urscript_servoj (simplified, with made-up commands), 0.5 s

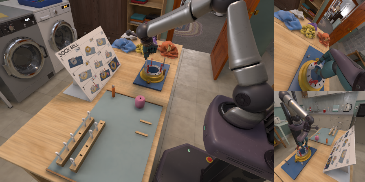R joints 38 45 30 84 -70 66 112, 563 -289 153, 0 -6 -100, -2 -100 6, 4, tips 15 33 124, 16 61 126, 7 44 66, -10 42 58, -22 41 52. Torso joints 618. Base. Camera 286 516 624, 28 -69 -67, -90 -43 7
servoj([0.6631, 0.7835, 0.5245, 1.4696, -1.2291, 1.1495, 1.9585])
rq_move(244)
set_thumb([0.015, 0.033, 0.124])
set_index([0.016, 0.061, 0.126])
set_middle([0.007, 0.044, 0.066])
set_ring([-0.010, 0.042, 0.058])
set_little([-0.022, 0.041, 0.052])
set_torso([0.618])
set_base([0.000, 0.000, 0.0000])

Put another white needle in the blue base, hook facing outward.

servoj([0.6281, 0.6023, 0.6597, 1.6773, -1.2487, 1.0316, 1.8243])
rq_move(241)
set_index([0.015, 0.062, 0.126])
set_middle([0.006, 0.044, 0.073])
set_ring([-0.010, 0.041, 0.063])
set_little([-0.021, 0.039, 0.058])
set_base([0.000, 0.000, 0.0004])
